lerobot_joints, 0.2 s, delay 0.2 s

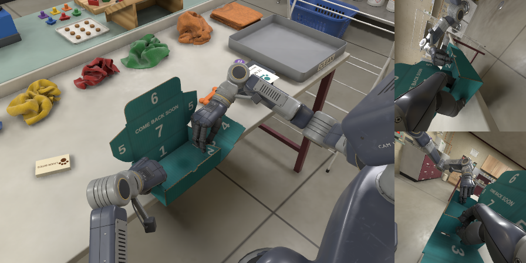R joints 35 60 -52 70 104 -91 -57, 504 -95 833, -16 37 -91, 7 93 37, 0, tips 17 48 121, 24 59 125, 5 49 121, -11 43 56, -22 42 51. L joints 53 67 -74 99 91 -63 -63, 511 113 829, 43 -12 -89, 4 99 -12, 4, tips 16 -41 122, 23 -60 124, 6 -60 124, -10 -43 56, -22 -42 51. Torso joints 409. Base. Camera 37 407 1555, 51 -51 -69, -71 -70 0
{"right_j1.pos": 35.3, "right_j2.pos": 59.9, "right_j3.pos": -52.0, "right_j4.pos": 69.6, "right_j5.pos": 104.0, "right_j6.pos": -91.0, "right_j7.pos": -57.0, "right_grip.pos": 0, "right_thumb_x.pos": 17.2, "right_thumb_y.pos": 48.1, "right_thumb_z.pos": 120.9, "right_index_x.pos": 23.6, "right_index_y.pos": 58.6, "right_index_z.pos": 125.3, "right_middle_x.pos": 5.3, "right_middle_y.pos": 48.6, "right_middle_z.pos": 121.3, "right_ring_x.pos": -10.5, "right_ring_y.pos": 43.3, "right_ring_z.pos": 55.8, "right_little_x.pos": -22.0, "right_little_y.pos": 41.7, "right_little_z.pos": 50.8, "left_j1.pos": 53.3, "left_j2.pos": 67.2, "left_j3.pos": -73.8, "left_j4.pos": 98.7, "left_j5.pos": 91.1, "left_j6.pos": -63.2, "left_j7.pos": -63.0, "left_grip.pos": 4, "left_thumb_x.pos": 16.0, "left_thumb_y.pos": -41.2, "left_thumb_z.pos": 121.7, "left_index_x.pos": 23.1, "left_index_y.pos": -59.6, "left_index_z.pos": 124.2, "left_middle_x.pos": 5.7, "left_middle_y.pos": -59.9, "left_middle_z.pos": 123.9, "left_ring_x.pos": -9.8, "left_ring_y.pos": -43.1, "left_ring_z.pos": 56.0, "left_little_x.pos": -22.1, "left_little_y.pos": -41.7, "left_little_z.pos": 51.1, "t1.pos": 409.0, "forward.pos": 0.0, "left.pos": 0.0, "turn_left.pos": 0.0}

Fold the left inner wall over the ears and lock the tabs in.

{"right_j1.pos": 35.2, "right_j2.pos": 59.7, "right_j3.pos": -52.2, "right_j4.pos": 69.2, "right_j5.pos": 103.9, "right_j6.pos": -91.1, "right_j7.pos": -57.3, "right_grip.pos": 0, "right_thumb_x.pos": 19.7, "right_thumb_y.pos": 63.0, "right_thumb_z.pos": 113.8, "right_index_x.pos": 21.1, "right_index_y.pos": 45.0, "right_index_z.pos": 120.0, "right_middle_x.pos": 5.2, "right_middle_y.pos": 45.6, "right_middle_z.pos": 119.8, "right_ring_x.pos": -10.7, "right_ring_y.pos": 43.5, "right_ring_z.pos": 55.8, "right_little_x.pos": -21.5, "right_little_y.pos": 41.7, "right_little_z.pos": 50.8, "left_j1.pos": 51.9, "left_j2.pos": 70.3, "left_j3.pos": -76.0, "left_j4.pos": 100.2, "left_j5.pos": 86.6, "left_j6.pos": -62.4, "left_j7.pos": -56.7, "left_grip.pos": 0, "left_thumb_x.pos": 18.6, "left_thumb_y.pos": -66.2, "left_thumb_z.pos": 109.2, "left_index_x.pos": 21.6, "left_index_y.pos": -48.3, "left_index_z.pos": 119.8, "left_middle_x.pos": 5.5, "left_middle_y.pos": -46.4, "left_middle_z.pos": 117.4, "left_ring_x.pos": -9.9, "left_ring_y.pos": -43.0, "left_ring_z.pos": 55.9, "left_little_x.pos": -21.6, "left_little_y.pos": -41.8, "left_little_z.pos": 51.6, "t1.pos": 409.9, "forward.pos": 0.1, "left.pos": 0.0, "turn_left.pos": 0.0}
